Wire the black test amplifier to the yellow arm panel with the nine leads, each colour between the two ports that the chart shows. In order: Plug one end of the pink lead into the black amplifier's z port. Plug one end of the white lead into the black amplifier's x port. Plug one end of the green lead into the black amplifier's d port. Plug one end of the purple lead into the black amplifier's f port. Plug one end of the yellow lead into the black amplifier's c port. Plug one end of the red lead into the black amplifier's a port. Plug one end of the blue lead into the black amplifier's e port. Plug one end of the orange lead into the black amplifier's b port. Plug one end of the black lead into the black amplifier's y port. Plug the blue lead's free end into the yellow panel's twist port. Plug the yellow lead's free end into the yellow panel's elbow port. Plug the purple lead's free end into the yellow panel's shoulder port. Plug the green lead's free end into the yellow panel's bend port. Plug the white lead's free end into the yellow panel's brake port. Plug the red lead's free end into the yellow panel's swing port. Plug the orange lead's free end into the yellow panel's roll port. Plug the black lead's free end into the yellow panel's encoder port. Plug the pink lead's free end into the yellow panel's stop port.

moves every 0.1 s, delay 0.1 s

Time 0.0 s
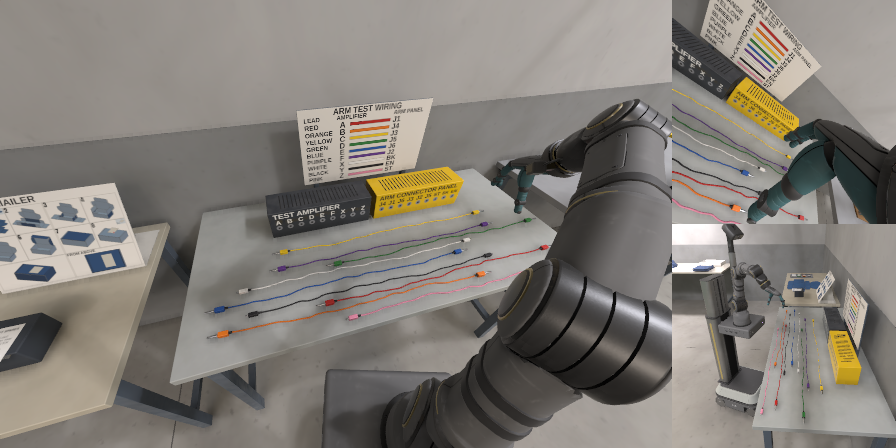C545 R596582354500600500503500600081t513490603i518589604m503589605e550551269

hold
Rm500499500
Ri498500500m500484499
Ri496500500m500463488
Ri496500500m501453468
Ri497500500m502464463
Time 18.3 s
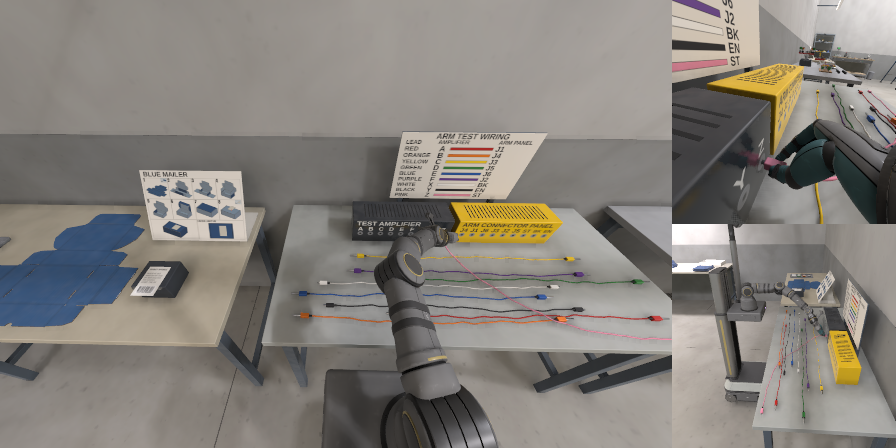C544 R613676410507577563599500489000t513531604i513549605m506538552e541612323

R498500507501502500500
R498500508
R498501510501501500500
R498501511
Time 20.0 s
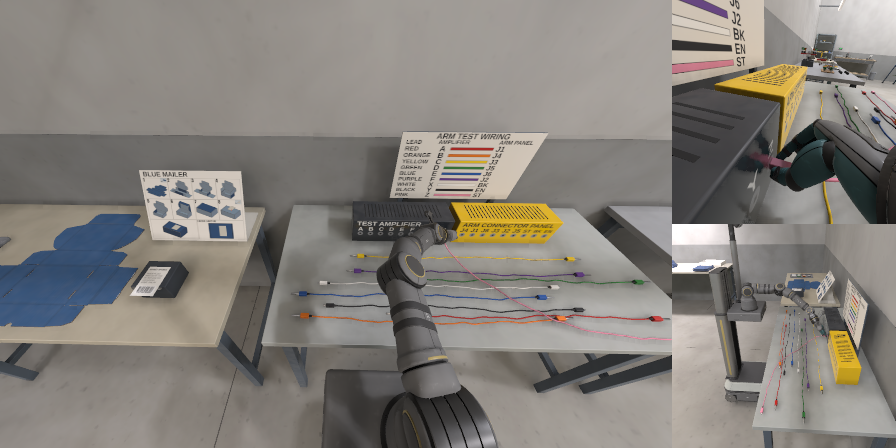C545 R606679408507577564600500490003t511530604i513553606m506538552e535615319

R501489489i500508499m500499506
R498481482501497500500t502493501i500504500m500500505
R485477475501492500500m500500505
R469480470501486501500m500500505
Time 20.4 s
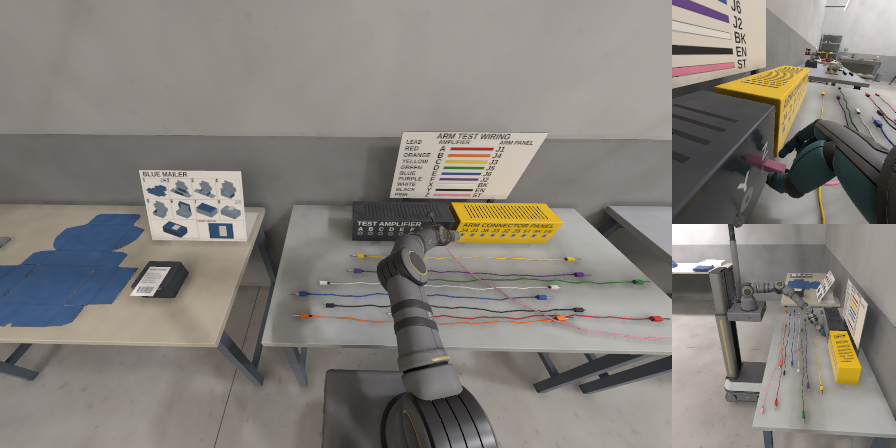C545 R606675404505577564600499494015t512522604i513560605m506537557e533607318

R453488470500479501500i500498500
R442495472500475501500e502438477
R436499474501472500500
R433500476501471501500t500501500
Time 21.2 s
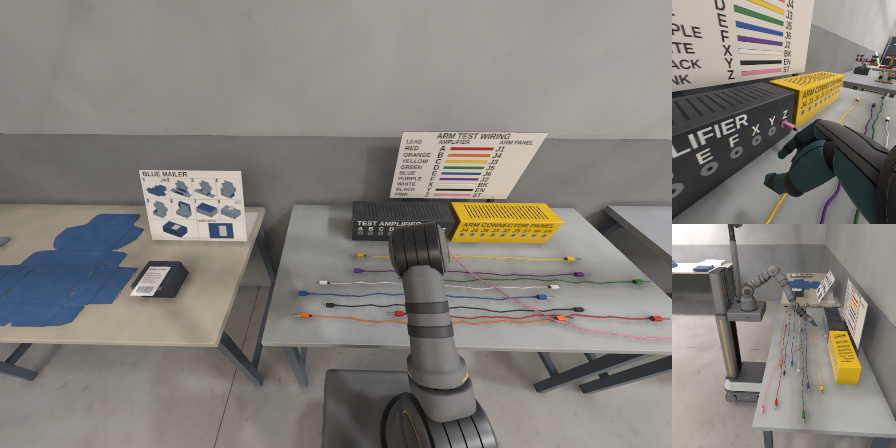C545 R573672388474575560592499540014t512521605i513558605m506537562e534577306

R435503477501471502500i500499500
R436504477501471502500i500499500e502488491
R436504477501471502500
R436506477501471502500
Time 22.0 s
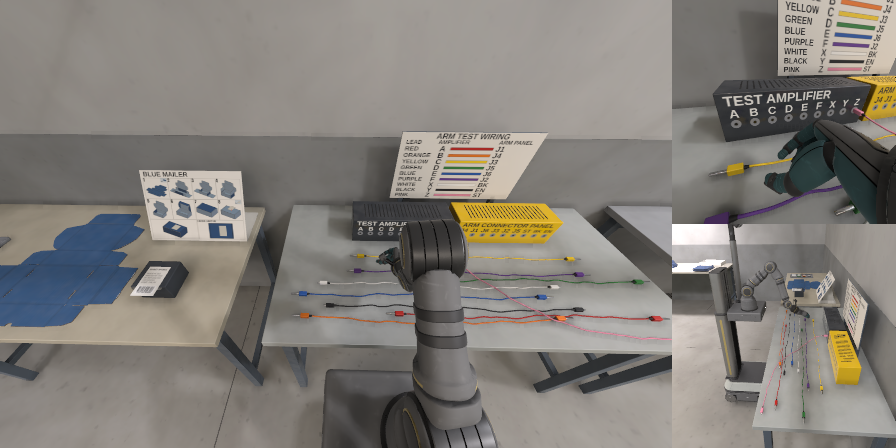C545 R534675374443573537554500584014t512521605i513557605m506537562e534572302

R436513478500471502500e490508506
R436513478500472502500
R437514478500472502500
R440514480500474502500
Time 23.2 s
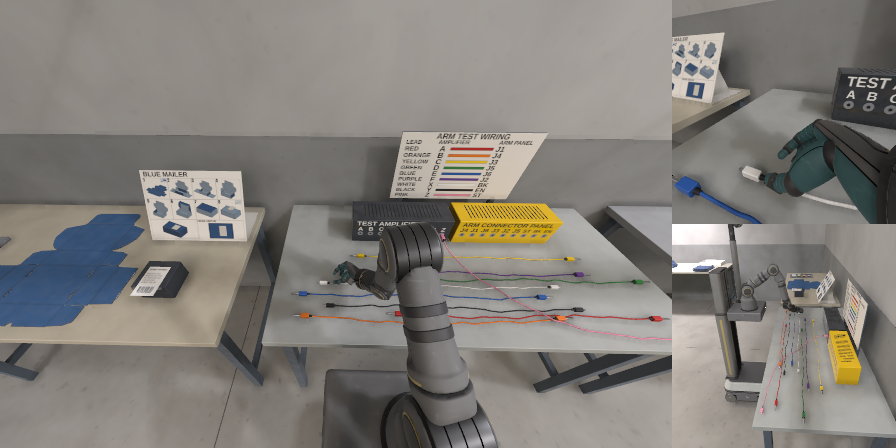C545 R497683361429571501502500600014t512521605i513557605m506537562e528578306

hold
R494503499
R487507499
R479512499
R476516499
R478517499
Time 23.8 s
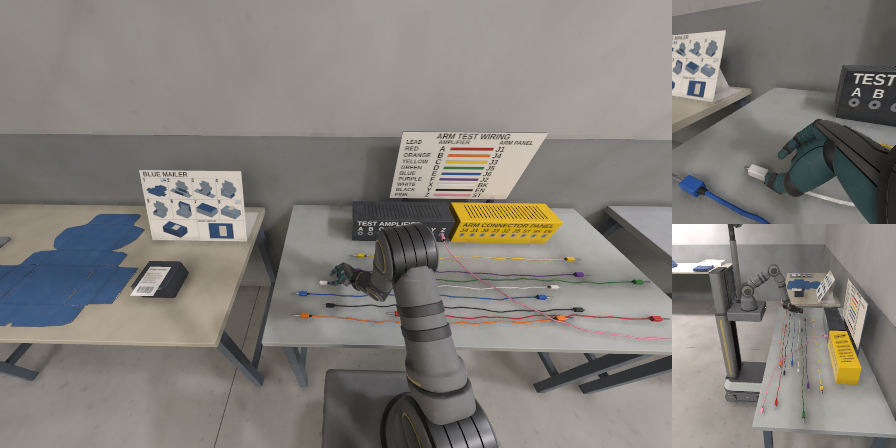C545 R492685361429571501502500600014t512521605i513557605m506537562e526581307

R484517499
R491512500
hold
hold
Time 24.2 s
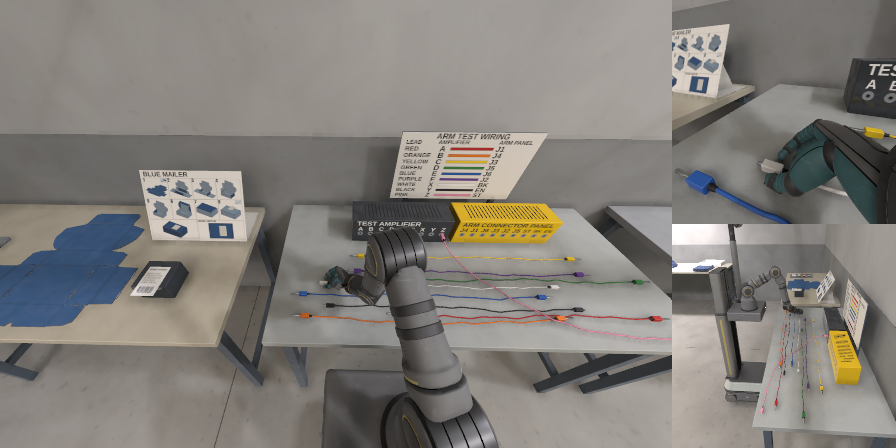C545 R488690361429571501502500600014t512521605i513557605m506537562e524584309

hold
hold
Rt500506500i500496500
hold
Ri500496500
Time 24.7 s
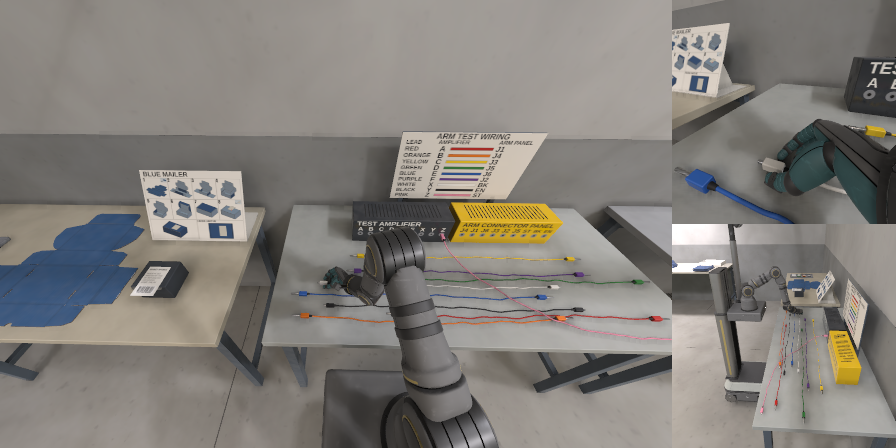C545 R488690361429571501502500600009t513525605i513555605m506537562e524585309

Rt500505500i500496500
Rt500505500i500496500
Rt500505500i500496500
Rt500501500i500498500
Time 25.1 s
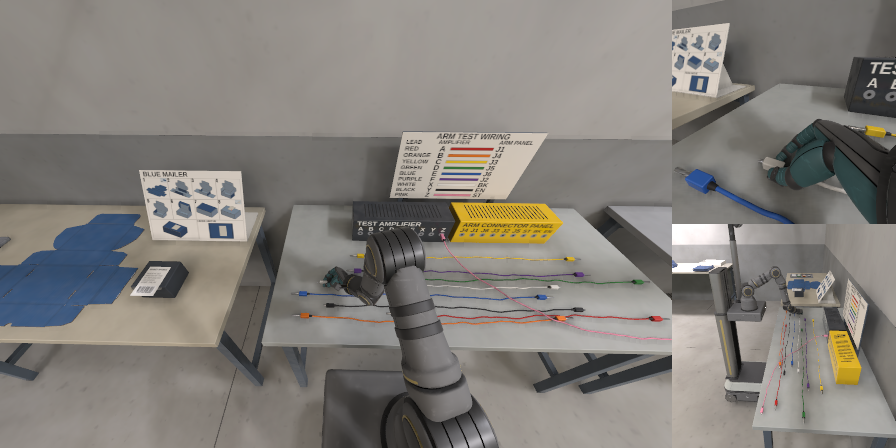C545 R488690361429571501502500600003t513529605i513551606m506537562e524585309

Rt501505498i501496498
Rt501509497i502492497m500500498
Rt501511496i502490497m500500497
Ri501491497
Rm500500497
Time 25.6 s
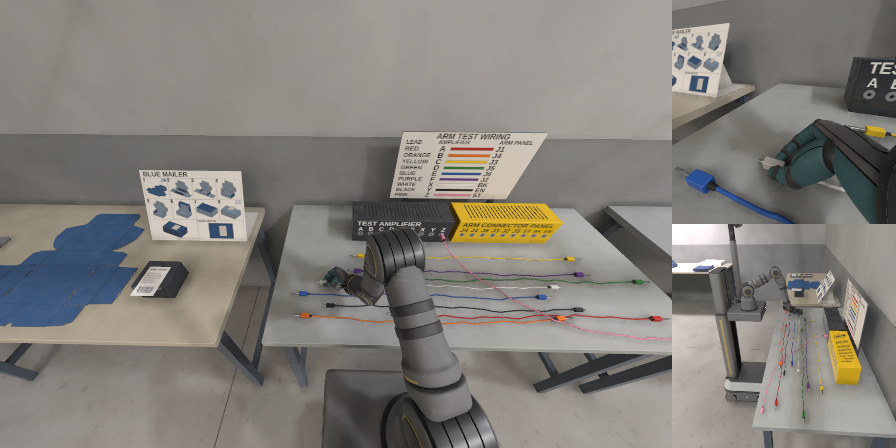C545 R488690361429571501502500600001t513531604i514550605m506537560e524585309

Rt501509497
Rm500500497
hold
hold
R506489502m500500498e501492495
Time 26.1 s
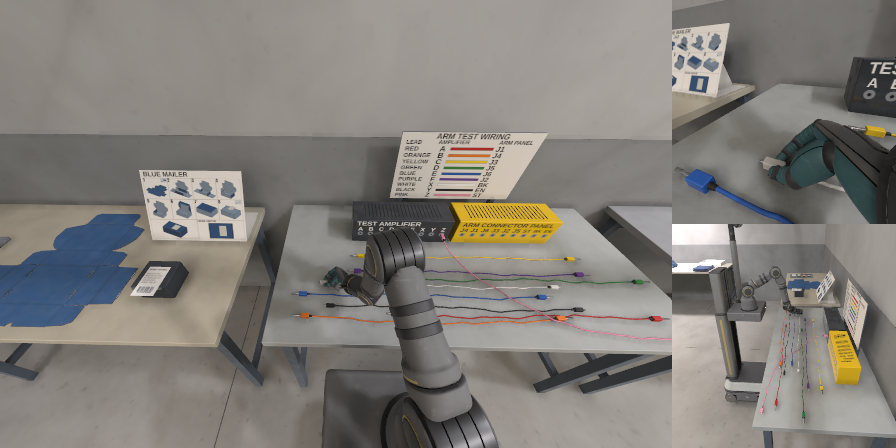C545 R488690361429571501502500600001t513530604i513550605m506537556e524585309

R514478505500501500500e505483491
R527466509500505500500
R540462513500510500500m500500498
R549468516500517499500
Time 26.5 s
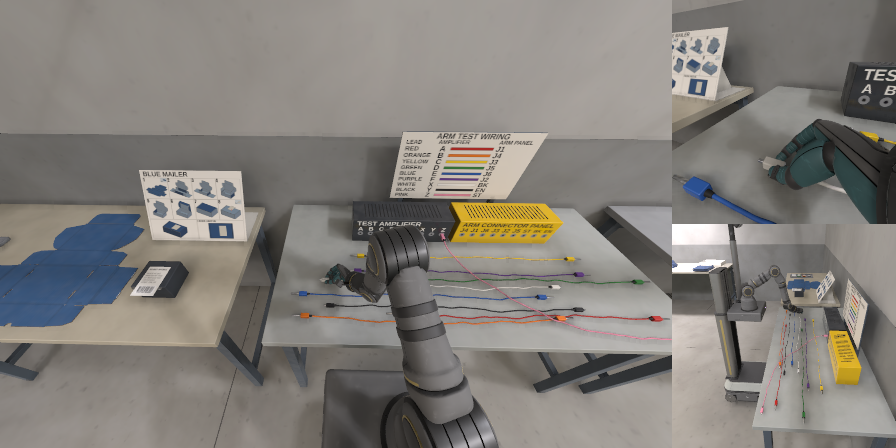C545 R492684362430571503504500600001t513530604i513550605m506537555e526578306

R554477518500522499500
R557487518499526499500
R557493519499527499500
R557495519499528499500
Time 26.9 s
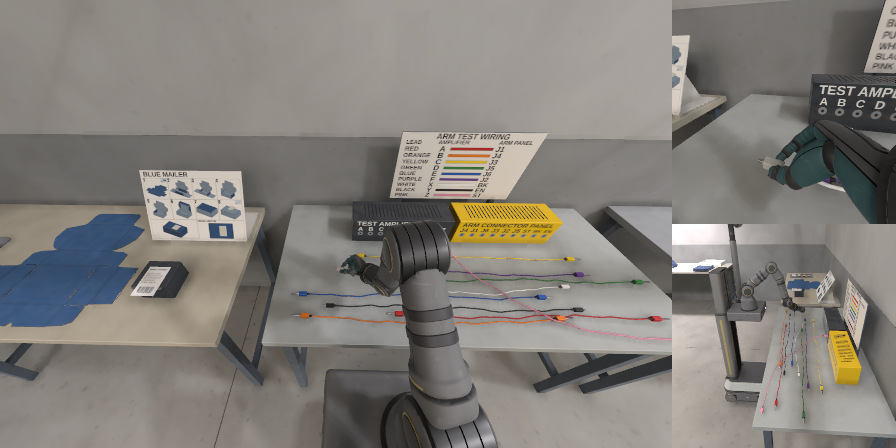C545 R508677368432571518525500597001t513530604i513550605m506537553e530574303

R557497519499528498500e499498498
R556496519500529498500
R556496519499529498500
R556496519500529498500
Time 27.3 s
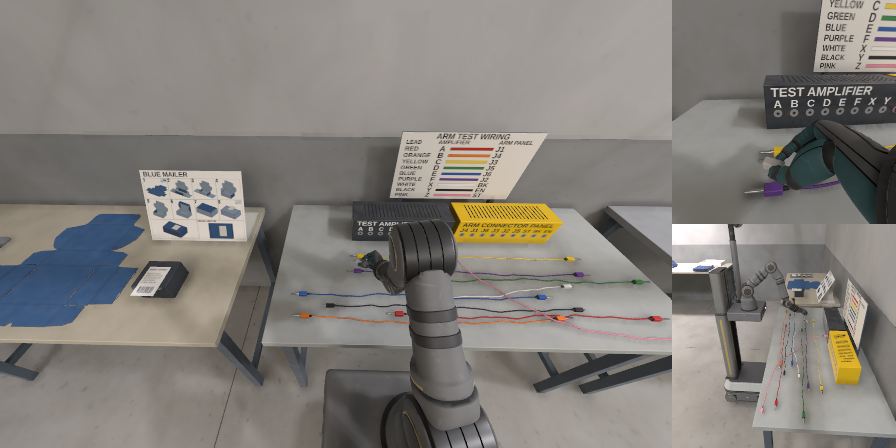C545 R525676374441573535552501586001t513530604i513550605m506537553e530573302

R556497519499529499500
R556497519499529499500
R555497519499529499500
R555496519499529499500
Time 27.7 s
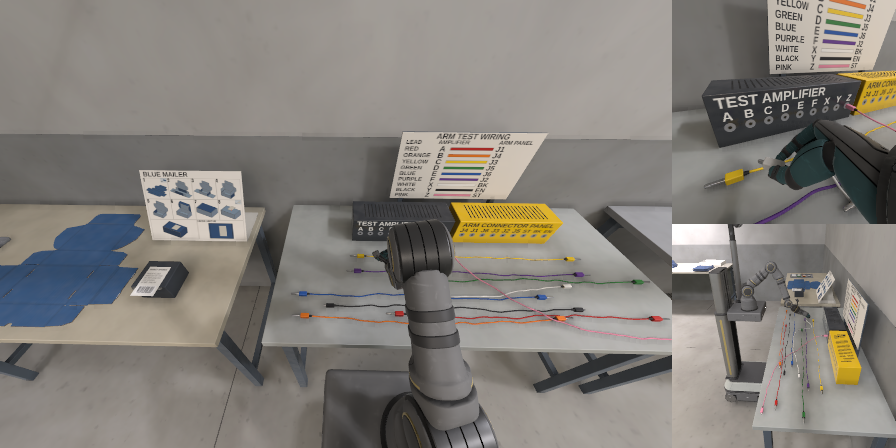C545 R542675380455574550574501567001t513530604i513550605m506537553e530574303

R555496520499529498500
R555497520498529499500
R555497520498529499500
R555497520498529499500
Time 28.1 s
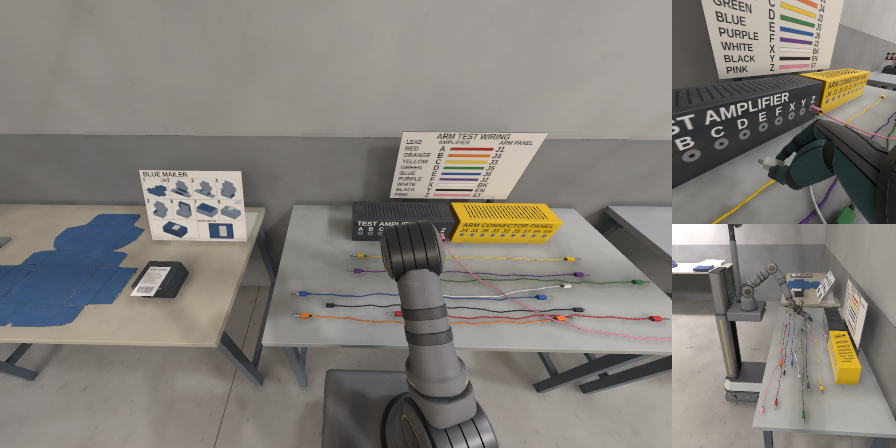C545 R559674386472575560591500542001t513530604i513550605m506537553e526578306

R555497520498528499500
R553497521499528499500
R550498523499526499500
R539506524500521499500
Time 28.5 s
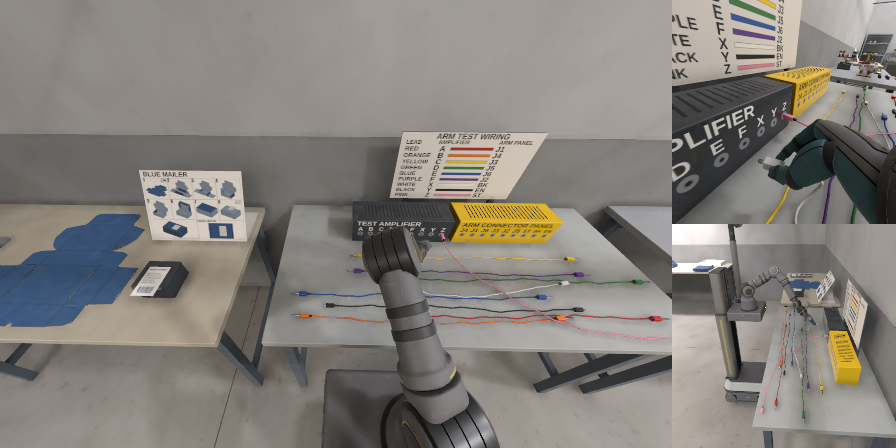C545 R576674392490577564599501514001t513531604i513550605m506537553e518590310

R527513526500515499500
R514517525500509499500
R507515523e501543507
R503510516e505525505
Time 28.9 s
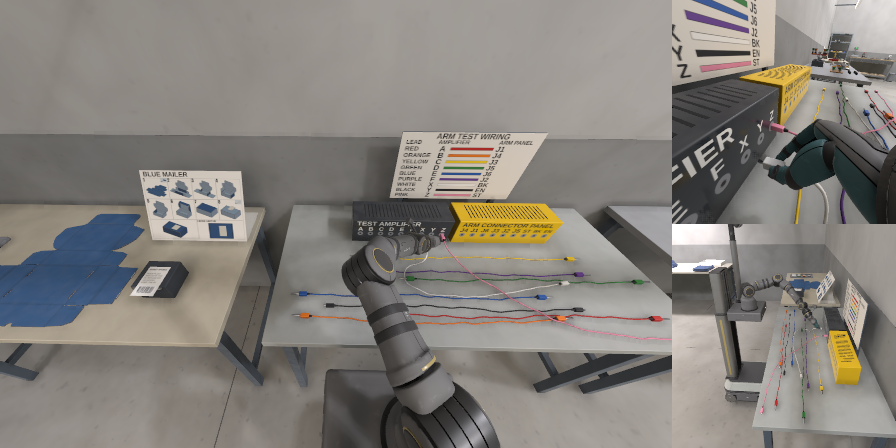C545 R585677400501577564600500498001t513530604i513550605m506537553e514609314

Re505511503
hold
R500500501
hold
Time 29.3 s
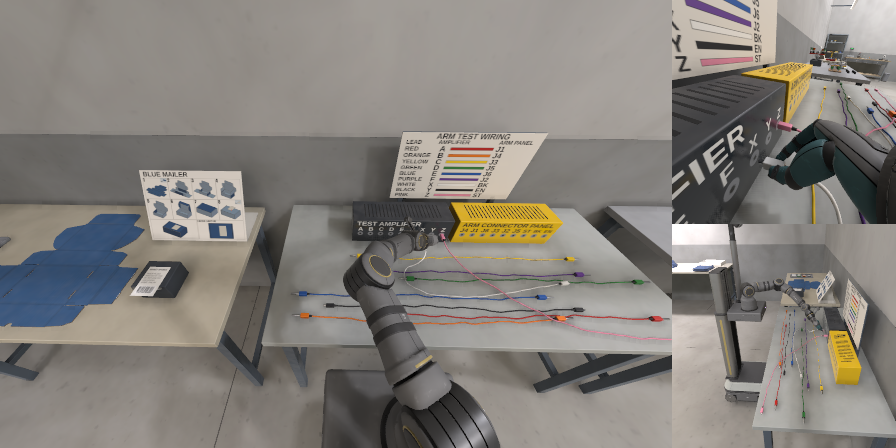C545 R586679403502577564600500497001t513530604i513550605m506537553e515612315

hold
hold
R501500500503500500500
R501500499505500500500
R500500499507500500500
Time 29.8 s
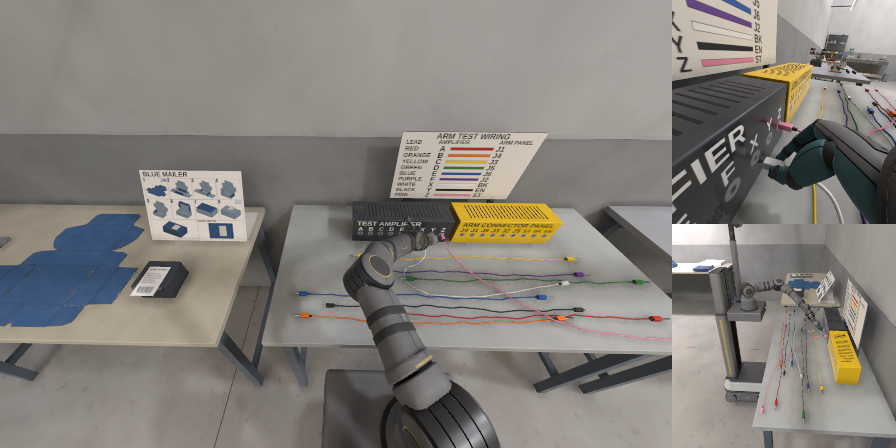C545 R585679403502576565600500497001t513530604i513550605m506537553e515612315

R500500499508500500500
R500501500508500500500
R500501502507500500500
R501500504505500500500
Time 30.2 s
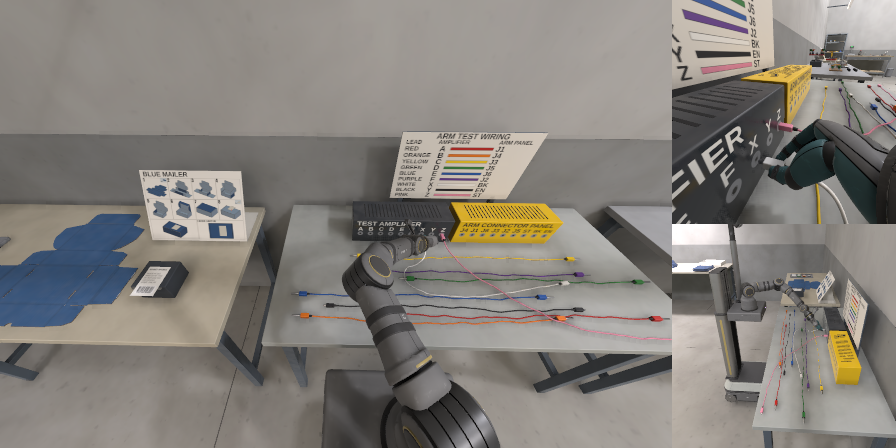C545 R585679403502570571600500497001t513530604i513550605m506537553e515611314

R501500506
hold
R500500504
hold
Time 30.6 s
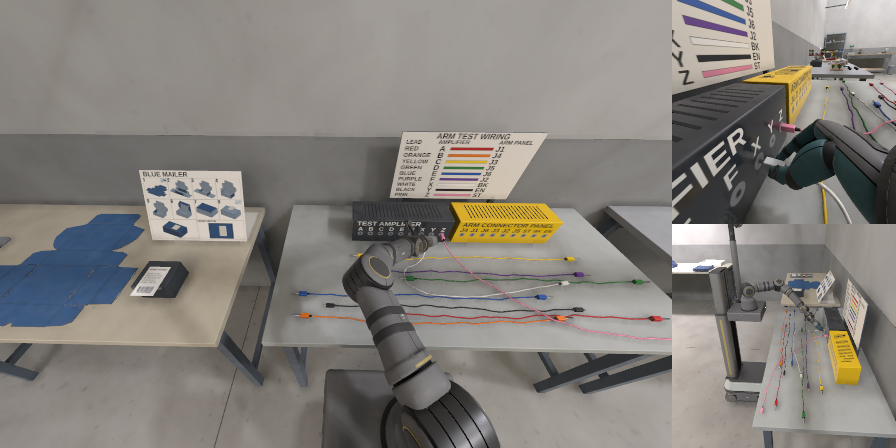C545 R586679404502569573600500497001t513531604i513550605m506537553e515613315

hold
hold
R500500502t501511496i502488496
R500500504501500500500t502519492i504480491
R500500504501501500500t503524489i505476488
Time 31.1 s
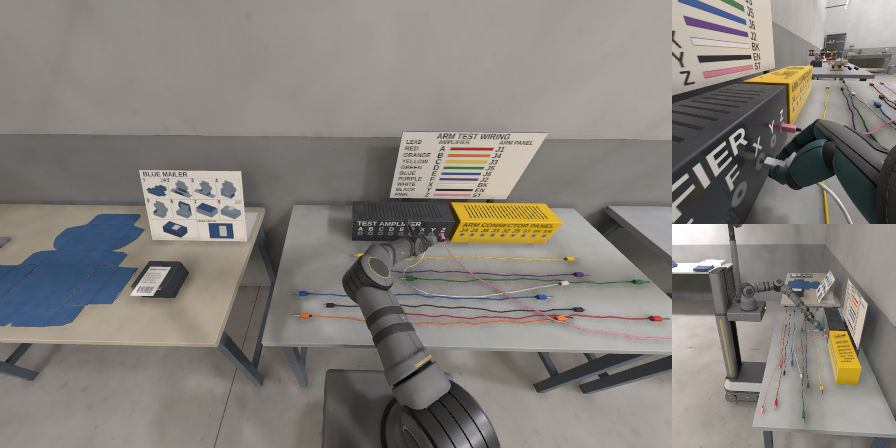C545 R585679405502569573600500497000t512531604i513550605m506537553e515613315

R499500504i505475488
R498500504500502500500
R498500505500502500500
R498500505500503500500
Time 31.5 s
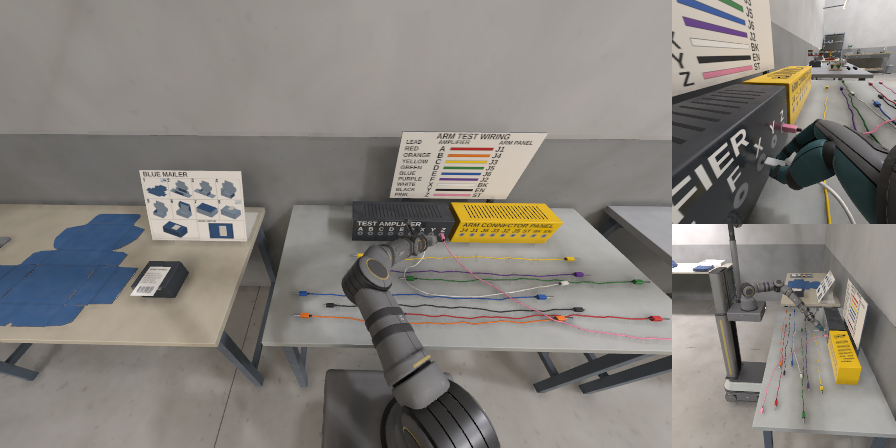C545 R585679405503568573600500495000t512532604i513550605m506537553e514616315

hold
R498500505500503500500
R498500505
R497501506500503500500
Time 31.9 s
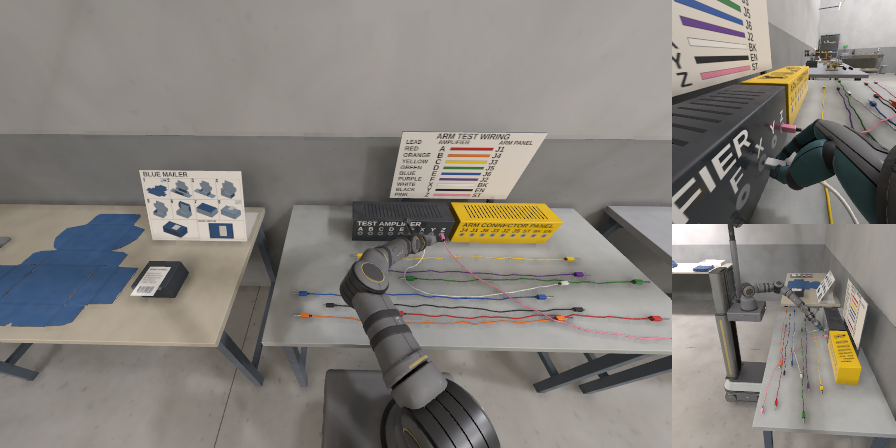C544 R593676411505568573600500493000t511532604i513550605m506537553e521617318

hold
R498501507
R498501508501501500500
R498501510t506523489
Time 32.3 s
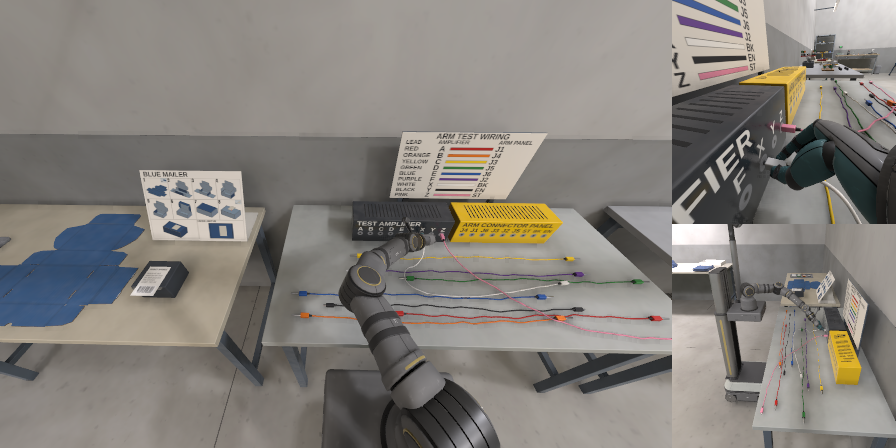C544 R592676411507568573600500491000t511532604i513550605m506537553e521619318

R498501512
hold
hold
hold
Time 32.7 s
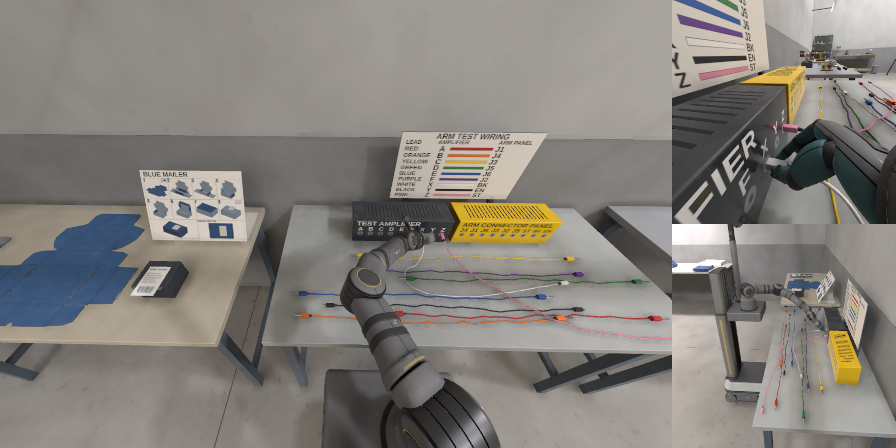C544 R592677412508568573599500490000t510533603i513551605m506537553e522621318

hold
R499500506500498500500t508519492i505477489
R499500505500497500500t506513495i503483493
R499500504500496501500t502505499i501494499
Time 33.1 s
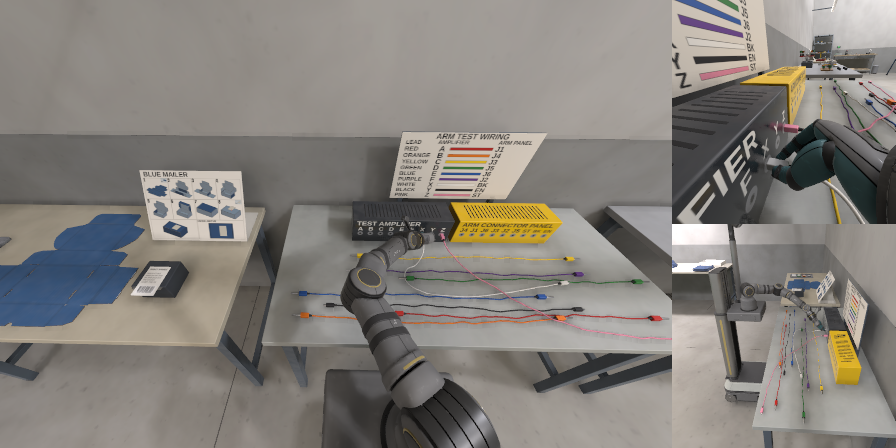C544 R592676413507568573600500490000t510533603i513551605m506537553e522620318

R500500503500495501500t500499500i500501500
R500501502500495500500t500499500
R501501500500495500500t500501500i500498500
R502500498500496500500t500500499i500498500
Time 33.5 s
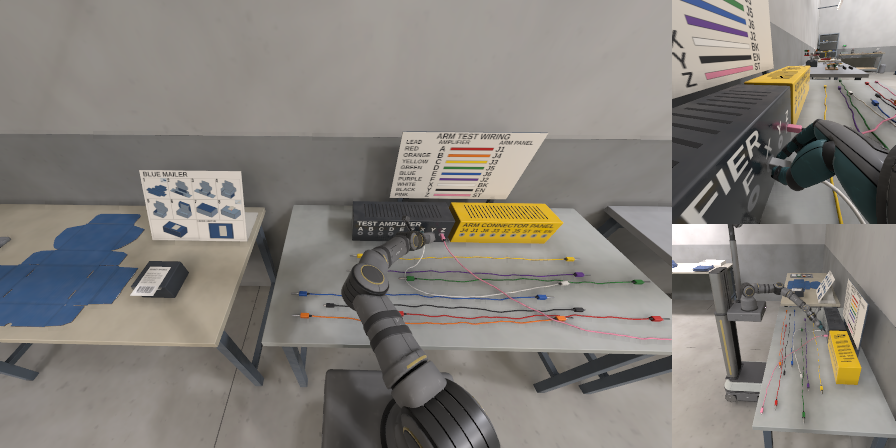C545 R585679408505568573600500493002t510532603i513554606m506537553e514619314

R502498496500496500500t500496500i500501499
R502491491t501489500i500506499m500500503
R502483483500497500500t502488501i500507499
R503479475500493500500t502492501i500504500m500498504
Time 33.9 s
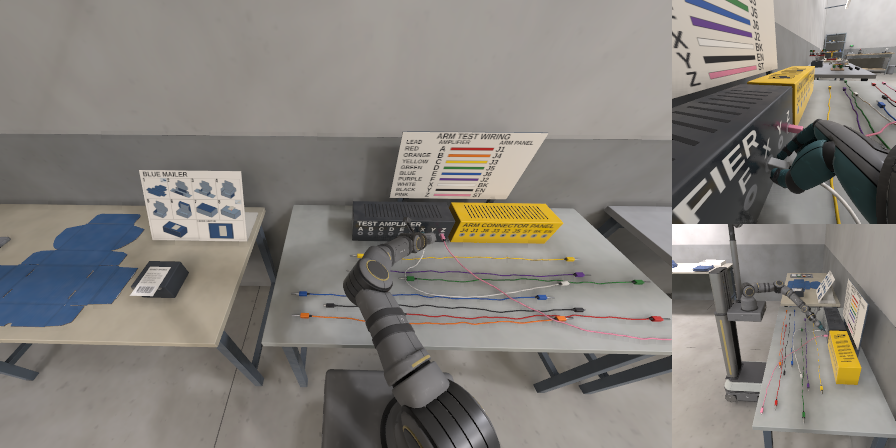C545 R585678407502568573600500497009t510526603i513557605m506537554e515613315

R501481469499487501500t502497501i500499500m499499506
R499486470499480500500i500498500m499500505
R495491475499475500500m500501504
R492493480500472500500m500500502
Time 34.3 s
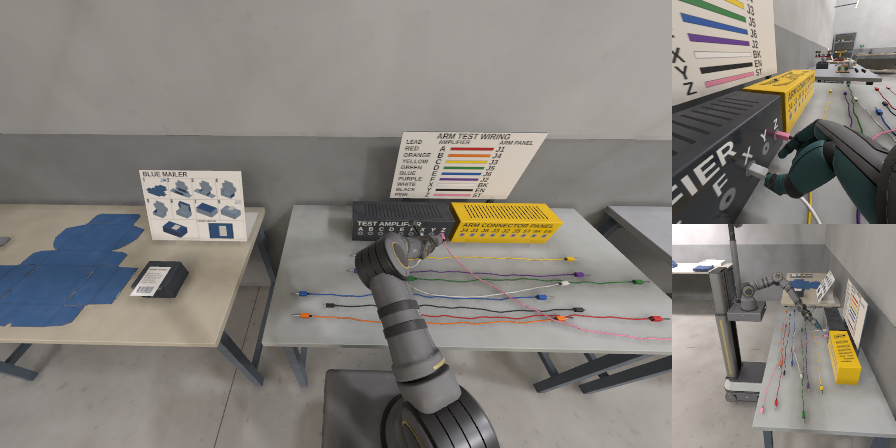C545 R587674398494569572600500508015t512520605i513558605m505536560e529590313

R493495482501471501500m500500502
R494496481501471501500
R496498480500471501500
R496499479500471501500
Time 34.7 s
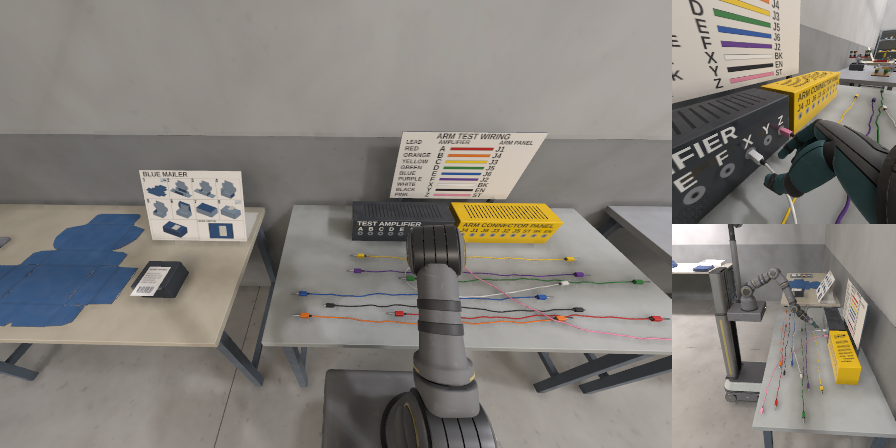C545 R584672392474569568593500536014t512520605i513558605m505536562e547580308

R497501479499471501500
R498502478499471501500
R499504478499471500500
R499506478499472500500
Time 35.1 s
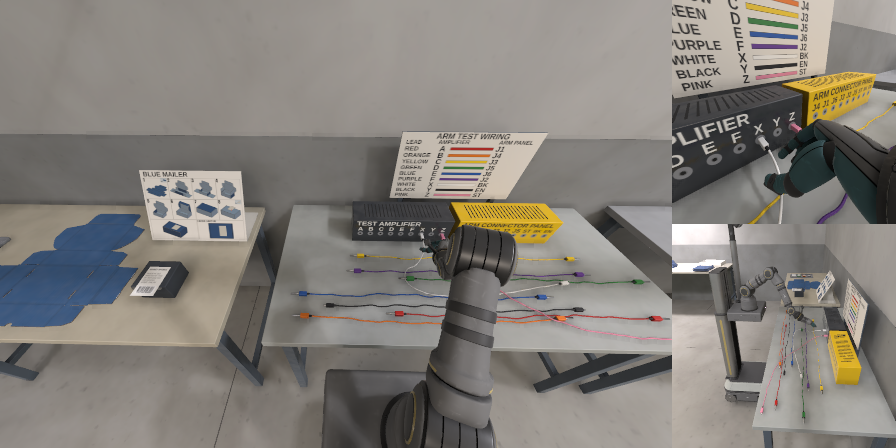C545 R581672386456569557579500561014t512520605i513558605m505536562e560578302

R499507479499472500500
R499509479499472500500
R498510479499472500500
R498511478499472500500
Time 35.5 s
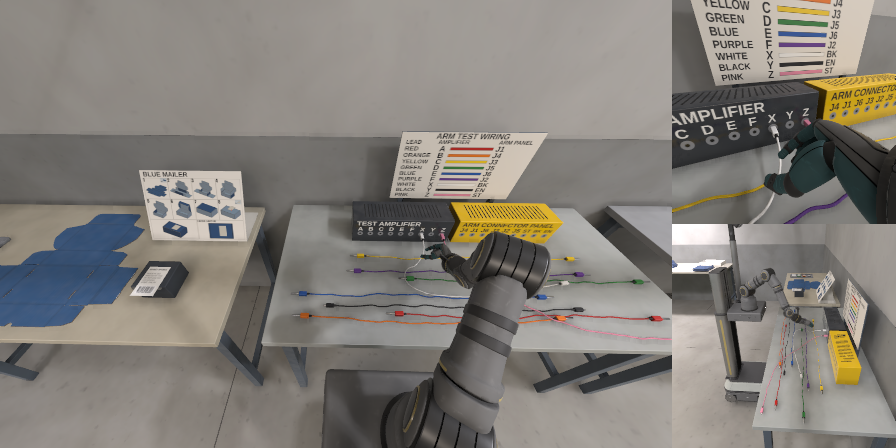C545 R580673380444570545561499579014t512520605i513558605m505536562e566580300

R497512478499472500500
R497513479499472500500
R496514479499472500500
R497514480499473500500
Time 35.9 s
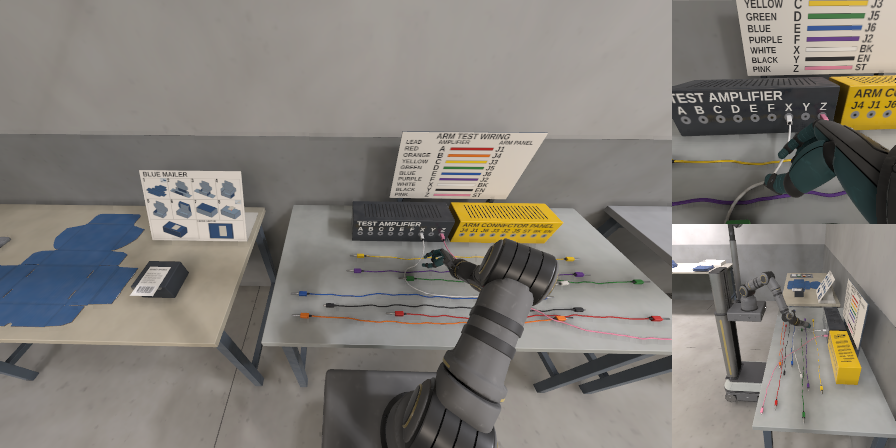C545 R579677373433570524533499594014t512520605i513558605m505536562e572586301

R497514481500475500500
R497512485500479500500
R498510488500483500500
hold
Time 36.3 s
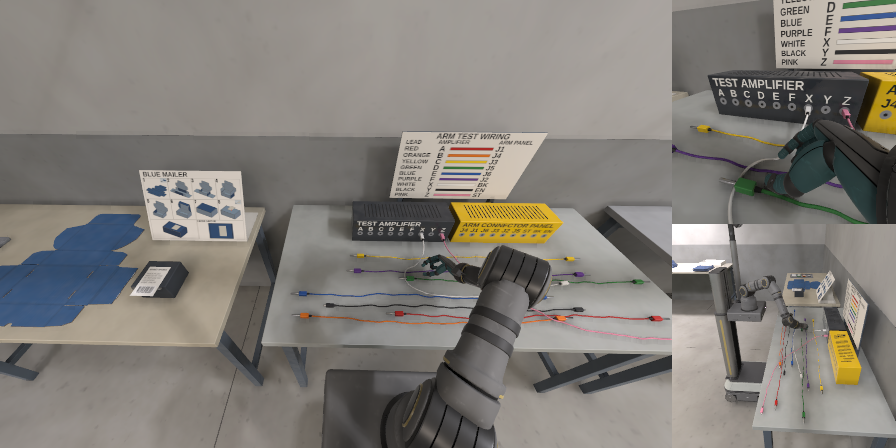C545 R578681367429570507509500600014t512520605i513558605m505536562e574592302

R499503496
hold
hold
hold
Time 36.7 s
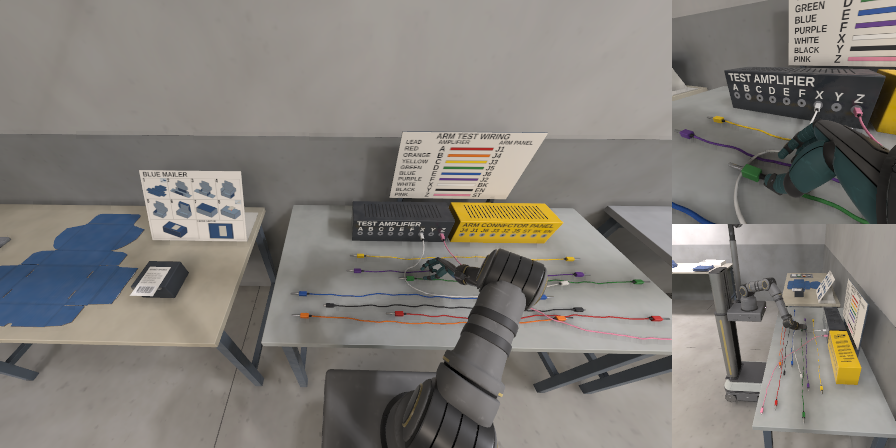C545 R577682365429570501502500600014t512520605i513558605m505536562e575593303

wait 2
R493504500
R486508500500499499500
R478513500
R475516500
R478518500
